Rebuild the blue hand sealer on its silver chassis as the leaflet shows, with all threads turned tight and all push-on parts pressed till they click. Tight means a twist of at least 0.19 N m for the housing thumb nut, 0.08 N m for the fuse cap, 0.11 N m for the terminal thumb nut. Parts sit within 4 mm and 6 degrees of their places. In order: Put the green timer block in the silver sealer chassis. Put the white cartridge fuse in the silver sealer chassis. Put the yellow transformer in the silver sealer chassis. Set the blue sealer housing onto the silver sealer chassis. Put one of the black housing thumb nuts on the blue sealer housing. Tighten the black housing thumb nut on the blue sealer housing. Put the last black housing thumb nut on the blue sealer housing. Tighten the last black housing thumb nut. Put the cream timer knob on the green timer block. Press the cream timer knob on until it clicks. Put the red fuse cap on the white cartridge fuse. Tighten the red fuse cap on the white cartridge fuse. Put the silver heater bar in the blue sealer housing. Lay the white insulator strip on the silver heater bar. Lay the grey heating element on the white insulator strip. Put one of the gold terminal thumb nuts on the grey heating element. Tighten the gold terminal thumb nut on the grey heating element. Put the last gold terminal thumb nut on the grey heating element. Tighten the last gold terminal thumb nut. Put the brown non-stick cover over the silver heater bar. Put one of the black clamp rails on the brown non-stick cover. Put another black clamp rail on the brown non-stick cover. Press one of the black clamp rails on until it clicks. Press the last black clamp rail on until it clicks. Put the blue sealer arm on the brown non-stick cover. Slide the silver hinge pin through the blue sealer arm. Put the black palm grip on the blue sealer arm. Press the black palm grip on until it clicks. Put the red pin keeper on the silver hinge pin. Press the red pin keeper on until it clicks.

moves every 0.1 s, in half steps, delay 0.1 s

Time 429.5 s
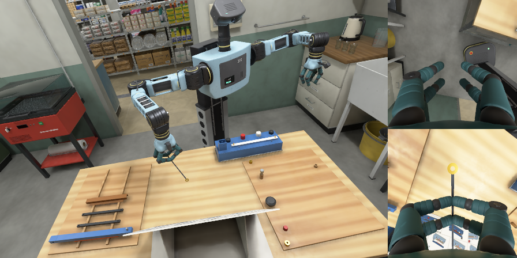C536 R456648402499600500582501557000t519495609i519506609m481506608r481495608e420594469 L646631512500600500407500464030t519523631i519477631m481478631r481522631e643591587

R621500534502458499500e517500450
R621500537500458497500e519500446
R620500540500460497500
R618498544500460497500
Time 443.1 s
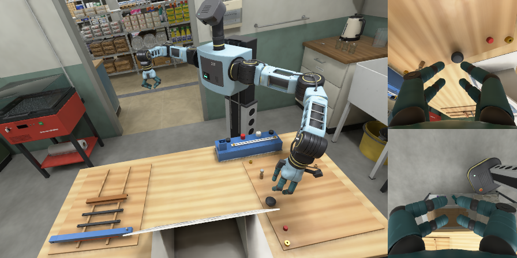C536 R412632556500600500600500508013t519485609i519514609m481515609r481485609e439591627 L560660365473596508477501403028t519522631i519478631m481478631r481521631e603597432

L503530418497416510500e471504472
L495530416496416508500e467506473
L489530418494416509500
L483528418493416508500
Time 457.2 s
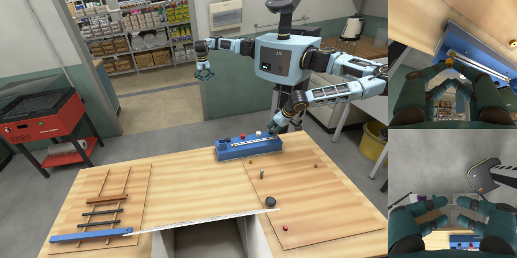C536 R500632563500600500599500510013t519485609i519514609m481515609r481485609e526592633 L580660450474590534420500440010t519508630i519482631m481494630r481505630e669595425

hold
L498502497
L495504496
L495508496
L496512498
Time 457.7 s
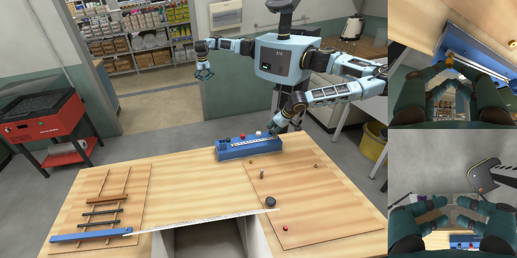C536 R500632563500600500599500510013t519485609i519514609m481515609r481485609e526592633 L579661449474590534420500440010t519508630i519482631m481494630r481505630e669595425

L500516500
L503518500500500500500
L503516500
L503512500
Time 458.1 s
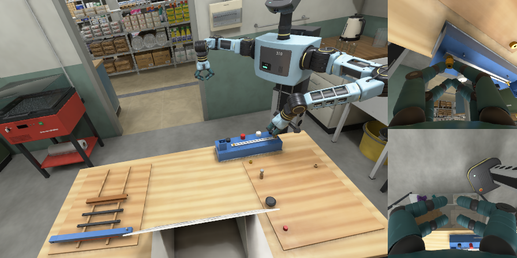C536 R500632563500600500599500510013t519485609i519514609m481515609r481485609e526592633 L579663449474590534420500440010t519508630i519482631m481494630r481505630e668595424

hold
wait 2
Lt500493497i500513495m500510495r500489495
Lt500498499i500504498m500504498r500496498
L503502500499492498500t500501500i500499500m500499500r500501500
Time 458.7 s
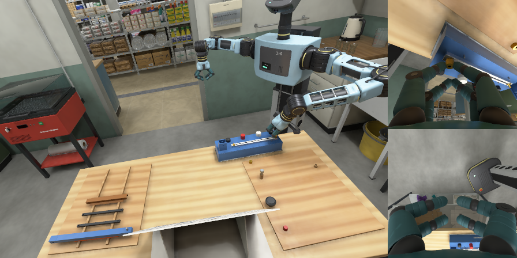C536 R500632563500600500599500510013t519485609i519514609m481515609r481485609e526592633 L579665449474590534420500440010t519508630i519482631m481493630r481505630e667596424

L502502499498482497500t500503500i500496500m500497500r500503500
L503502498495466494500t500505500i500495500m500495500r500505500
L503500498492452493500t500509500i500492500m500491500r500511500
L505500496491440492500i500497500m500492500
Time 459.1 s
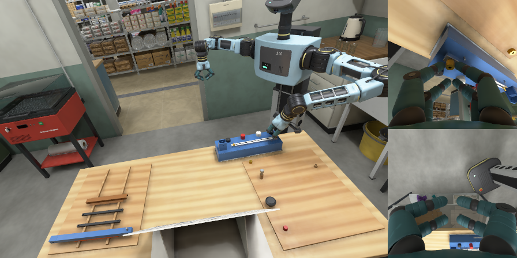C536 R500632563500600500599500510013t519485609i519514609m481515609r481485609e526592633 L579665449473592530427501432019t519513631i519478631m481489630r481509631e668596424

L503498498492434489500i500502500m500494500r500508500
L502500496493430488500t500501500i500506500
L502500496492428486500
L502500496494428485500
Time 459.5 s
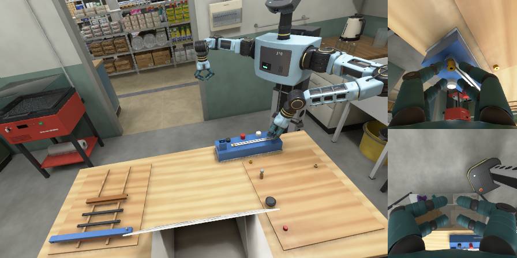C536 R500632563500600500599500510013t519485609i519514609m481515609r481485609e526592633 L579665448471594516455501411024t519519631i519479631m481482631r481518631e669596425

L504500495494428485500
L501500494496428485500e468492487
L501500494499428486500
L501500494499428486500
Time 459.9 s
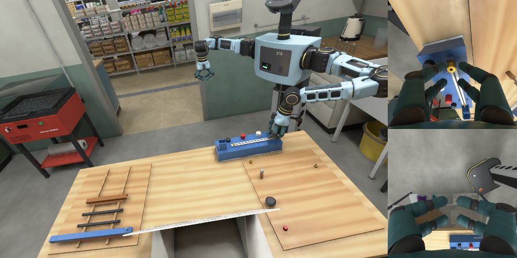C536 R500632563500600500599500510013t519485609i519514609m481515609r481485609e526592633 L580665446475597502492500400022t519518631i519481631m481482631r481518631e666596424

L502502493501428484500
L502502493504428485500
Re499502498 L502502493504428485500e458492491
L502500493506428485500
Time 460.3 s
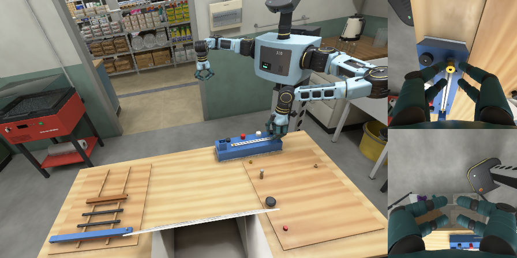C536 R500632563500600500599500510013t519485609i519514609m481515609r481485609e526592633 L580666445484599495531500405022t519518631i519481631m481482631r481518631e660595422

L502500493506428485500
L502500493508428487500
L502500493509430488500
L501500494508442491500
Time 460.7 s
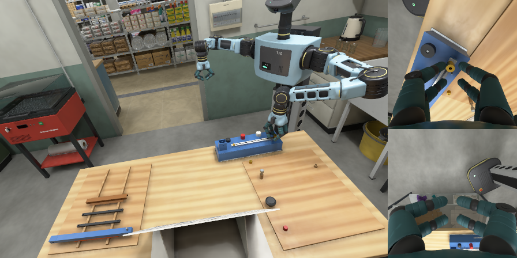C536 R500632563500600500599500510013t519485609i519514609m481515609r481485609e526592633 L580666444494600494565500424022t519518631i519481631m481482631r481518631e654594421

L502500496508456494500
L502500496505468496500
L500500500505476496500e493510500
L498500504504480499500e501550504
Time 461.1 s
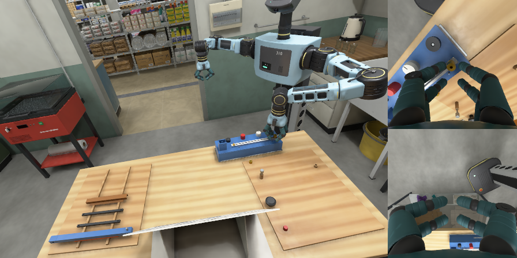C536 R500632563500600500599500510013t519485609i519514609m481515609r481485609e526592633 L580666443498600497581500442022t519518631i519481631m481482631r481518631e652594421

L495500504503482498500e504594509
L495498504502484499500e508636521
L504500495503478498500e513654538
L512502489503480498500e516626538
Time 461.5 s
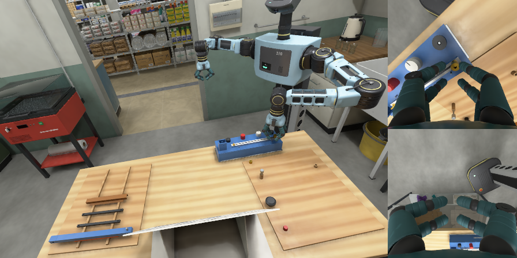C536 R500632563500600500599500510013t519485609i519514609m481515609r481485609e526592633 L579666444500600499586500449023t519520631i519481631m481482631r481518631e652605421

L513504488502484499500e515580529
hold
hold
L503500500
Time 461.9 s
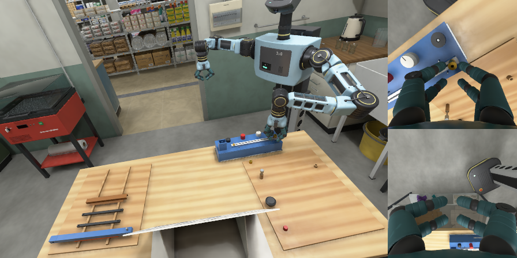C536 R500632563500600500599500510013t519485609i519514609m481515609r481485609e526592633 L580666443500600501590500456022t519519631i519481631m481482631r481518631e654620426

hold
Lt500496500i500504500m500503500r500496500
hold
L498498501498506501500t500496500i500504500m500504500
L494498505498546501500t500499500i500501500m500501500r500499500
